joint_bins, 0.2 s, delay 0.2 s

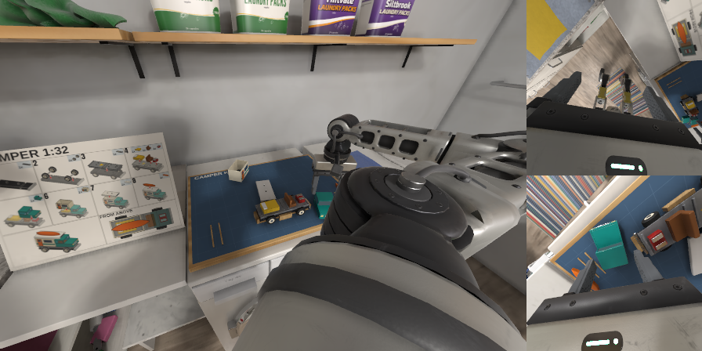R joints 93 131 -97 117 -94 87 48, 143 -549 95, 0 0 -100, 89 46 0, 68. L joints 133 21 -113 79 -51 94 -129, 457 102 344, 0 0 -100, 0 -100 0, 110. Torso joints 430. Base. Head -58 36. Camera 86 -74 469, 43 -69 -59, -85 -53 0

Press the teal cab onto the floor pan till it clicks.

128 128 128 128 128 128 128 157 128 128 128 128 128 128 128 255 128 128 128 128 128 128
